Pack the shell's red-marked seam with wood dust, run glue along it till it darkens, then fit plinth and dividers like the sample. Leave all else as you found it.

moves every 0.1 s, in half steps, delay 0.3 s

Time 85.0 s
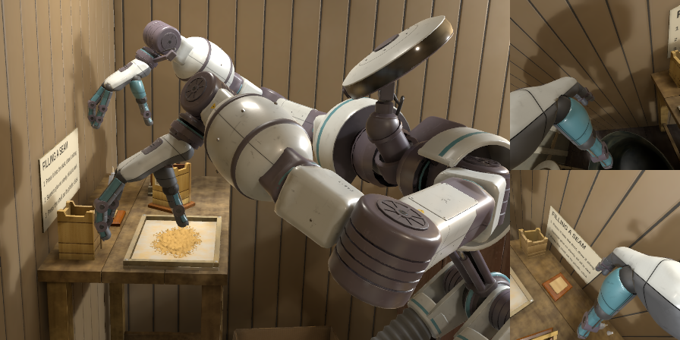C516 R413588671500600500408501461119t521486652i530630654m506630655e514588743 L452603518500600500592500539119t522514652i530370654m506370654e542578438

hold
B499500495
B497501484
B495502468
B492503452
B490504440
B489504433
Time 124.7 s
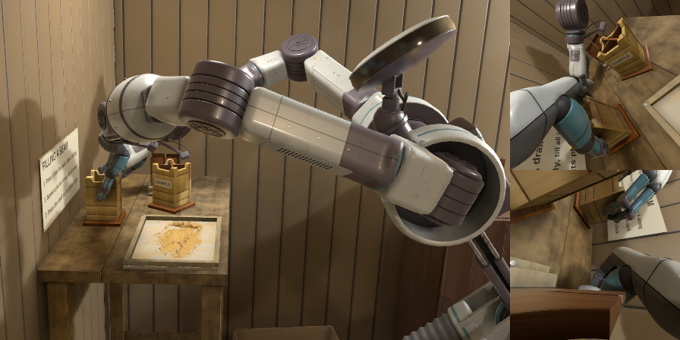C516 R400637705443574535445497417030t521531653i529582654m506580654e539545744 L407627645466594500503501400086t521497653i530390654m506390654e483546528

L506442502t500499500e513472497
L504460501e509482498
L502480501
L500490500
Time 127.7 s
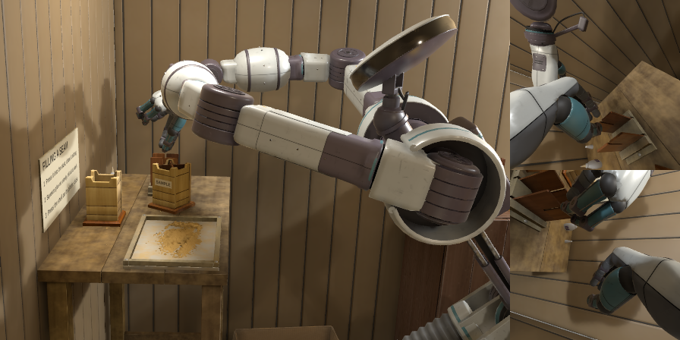C516 R418604763442564550435499424020t522538653i530578655m506578654e577556762 L437615718466594500502500400015t522458652i530424654m506423654e484563583

L500504500t500498500i500503500m500502500
L500524500t500494500i500506500m500505500
Re500502500 L499544502i500506500e494534500
L499548502t500495500i500507500m500505500e491544504
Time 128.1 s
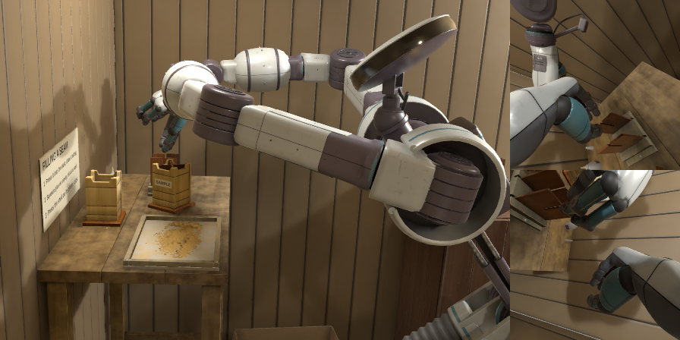C516 R418604763442564550435500424020t522538653i530578655m506578654e577556762 L437615718466594500501500400019t521461653i530422655m506422654e484563583

L499536502t500496500i500507500m500505500e494534500
L500518500t500496500i500507499m500505500e496518501
Lt500496500i500505499m500505500e498508501
Lt500501500i500502499m500505500
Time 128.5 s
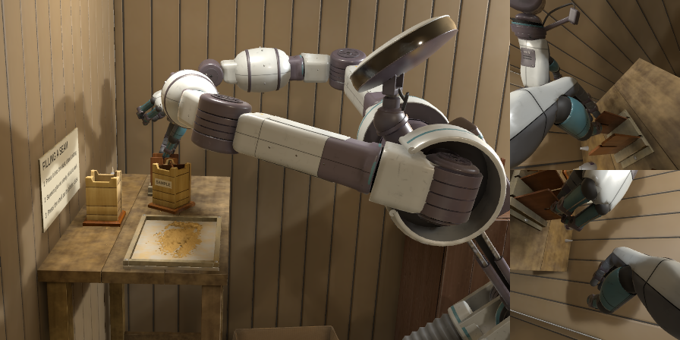C516 R418604763442564550435500424020t522538653i530578655m506578654e577556762 L437623718466594500501500400007t521455653i530429655m506428655e483571583

Lt501488496i499509497m500503498
Lt503475490i499517493m500506496
Lt505464484i499523489m501508494
Lt505466484m501509495
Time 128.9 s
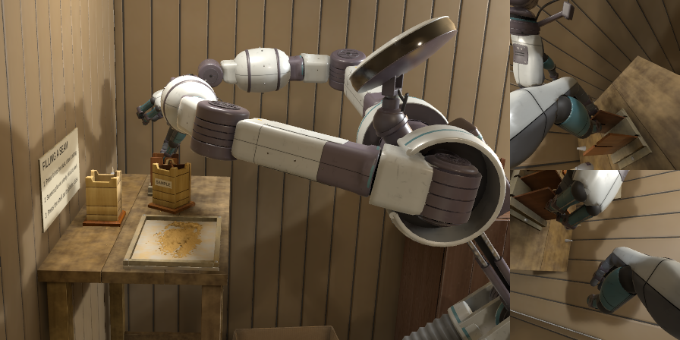C516 R418603763442564550435500424020t522538653i530578655m506578654e577557762 L437624718466594500501500400002t521455654i530433655m506433655e482572583

Lt504467485i499523489
hold
hold
L500488500
